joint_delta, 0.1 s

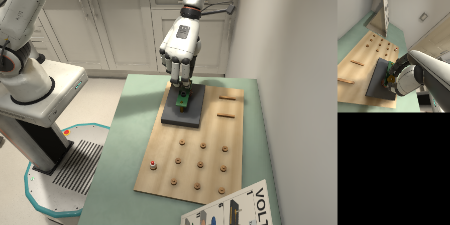R joints -25 37 71 -68 113 89, 655 141 115, 0 0 -100, -11 -99 0, 29, tips 20 41 177, 34 91 178, 9 92 178, -14 57 90, -30 56 81. Torso joints 501. Camera 829 -446 670, -25 59 -77, 94 33 -5

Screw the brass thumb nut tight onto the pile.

R488406647529279463502t500499500i500501500m500501500r500500500l500500501
